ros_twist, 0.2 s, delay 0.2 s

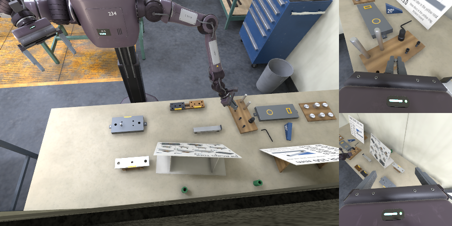R 451 -125 1477, 57 49 -66, 69 -72 7, 110. L 398 736 927, 42 65 -63, 84 -54 0, 9. Base. Camera 938 216 1922, -47 6 -88, 9 100 2

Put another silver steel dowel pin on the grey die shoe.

right_twist: {linear: {x: 0.000, y: -0.002, z: 0.000}, angular: {x: 0.00, y: 0.00, z: 0.00}}
right_gripper: {position: 0.110}
left_twist: {linear: {x: 0.009, y: -0.244, z: 0.035}, angular: {x: -0.14, y: 0.19, z: -0.56}}
left_gripper: {position: 0.000}
cmd_vel: {linear: {x: 0.000, y: 0.000}, angular: {z: 0.00}}
